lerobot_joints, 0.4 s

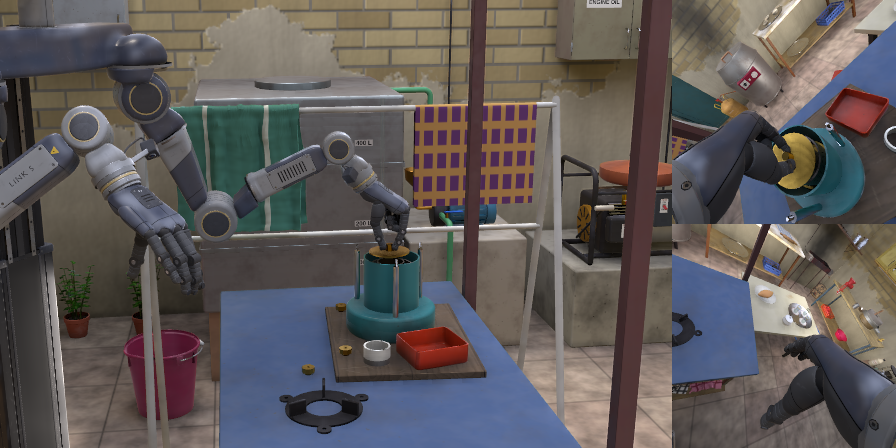R joints 54 57 -66 120 40 -98 40, 463 -204 331, 0 0 -100, 100 0 0, 96, tips 15 -12 123, 21 106 124, 4 106 125, -13 107 122, -28 104 102. L joints 49 32 -16 84 13 -78 -6, 504 495 207, 0 0 -100, -90 -44 0, 4, tips 15 -31 125, 16 -55 125, 7 -45 64, -10 -42 57, -22 -41 51. Torso joints 714. Base. Camera 1268 -1162 735, -46 85 -26, 88 48 -1
{"right_j1.pos": 54.1, "right_j2.pos": 56.6, "right_j3.pos": -66.0, "right_j4.pos": 119.7, "right_j5.pos": 39.5, "right_j6.pos": -98.3, "right_j7.pos": 40.5, "right_grip.pos": 100, "right_thumb_x.pos": 14.9, "right_thumb_y.pos": -12.0, "right_thumb_z.pos": 123.1, "right_index_x.pos": 21.1, "right_index_y.pos": 105.6, "right_index_z.pos": 124.2, "right_middle_x.pos": 3.9, "right_middle_y.pos": 106.3, "right_middle_z.pos": 125.3, "right_ring_x.pos": -12.5, "right_ring_y.pos": 106.7, "right_ring_z.pos": 121.6, "right_little_x.pos": -28.2, "right_little_y.pos": 104.3, "right_little_z.pos": 102.2, "left_j1.pos": 49.4, "left_j2.pos": 31.9, "left_j3.pos": -15.6, "left_j4.pos": 84.4, "left_j5.pos": 13.0, "left_j6.pos": -78.3, "left_j7.pos": -5.7, "left_grip.pos": 5, "left_thumb_x.pos": 14.5, "left_thumb_y.pos": -30.6, "left_thumb_z.pos": 124.6, "left_index_x.pos": 16.1, "left_index_y.pos": -55.4, "left_index_z.pos": 125.4, "left_middle_x.pos": 6.7, "left_middle_y.pos": -44.8, "left_middle_z.pos": 64.1, "left_ring_x.pos": -10.4, "left_ring_y.pos": -42.3, "left_ring_z.pos": 56.6, "left_little_x.pos": -21.7, "left_little_y.pos": -41.3, "left_little_z.pos": 51.5, "t1.pos": 714.4, "forward.pos": 0.0, "left.pos": 0.0, "turn_left.pos": 0.0}

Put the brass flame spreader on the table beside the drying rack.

{"right_j1.pos": 54.2, "right_j2.pos": 56.5, "right_j3.pos": -66.0, "right_j4.pos": 119.8, "right_j5.pos": 39.5, "right_j6.pos": -98.3, "right_j7.pos": 40.5, "right_grip.pos": 100, "right_thumb_x.pos": 14.9, "right_thumb_y.pos": -12.0, "right_thumb_z.pos": 123.1, "right_index_x.pos": 21.1, "right_index_y.pos": 105.6, "right_index_z.pos": 124.2, "right_middle_x.pos": 3.9, "right_middle_y.pos": 106.3, "right_middle_z.pos": 125.3, "right_ring_x.pos": -12.6, "right_ring_y.pos": 106.7, "right_ring_z.pos": 121.6, "right_little_x.pos": -28.2, "right_little_y.pos": 104.3, "right_little_z.pos": 102.2, "left_j1.pos": 49.8, "left_j2.pos": 33.4, "left_j3.pos": -15.1, "left_j4.pos": 85.3, "left_j5.pos": 13.6, "left_j6.pos": -80.7, "left_j7.pos": -6.1, "left_grip.pos": 0, "left_thumb_x.pos": 16.6, "left_thumb_y.pos": -44.4, "left_thumb_z.pos": 120.5, "left_index_x.pos": 18.3, "left_index_y.pos": -42.1, "left_index_z.pos": 120.7, "left_middle_x.pos": 6.7, "left_middle_y.pos": -44.8, "left_middle_z.pos": 64.1, "left_ring_x.pos": -10.5, "left_ring_y.pos": -42.5, "left_ring_z.pos": 56.3, "left_little_x.pos": -21.2, "left_little_y.pos": -41.0, "left_little_z.pos": 51.9, "t1.pos": 714.5, "forward.pos": 0.0, "left.pos": 0.0, "turn_left.pos": 0.0}
